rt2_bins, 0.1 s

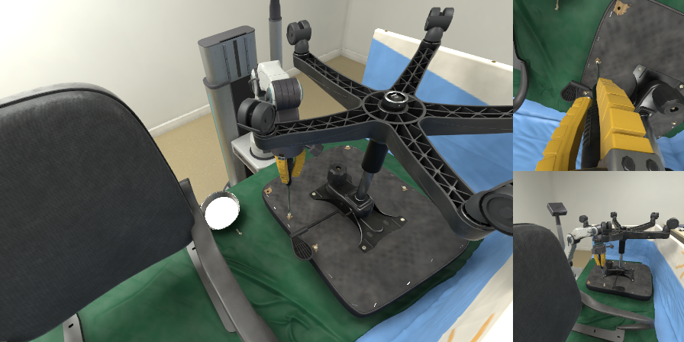R 471 -191 1003, 12 -6 -99, -54 83 -11, 16. Camera 837 -494 1549, -59 33 -74, 56 82 -9

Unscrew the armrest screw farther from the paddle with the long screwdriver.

0 128 128 126 128 128 128 244
